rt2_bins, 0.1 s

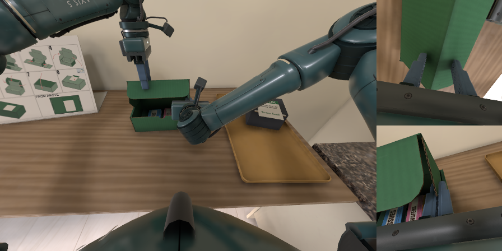R 525 -25 996, 96 1 -28, 0 -100 -4, 1. L 522 111 1074, -6 0 -100, -100 -5 6, 43. Base. Camera 112 -4 1259, 73 -3 -68, -5 -100 0

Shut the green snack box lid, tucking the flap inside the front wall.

0 128 128 128 128 128 128 255 130 129 124 129 117 128 194 128 128 128
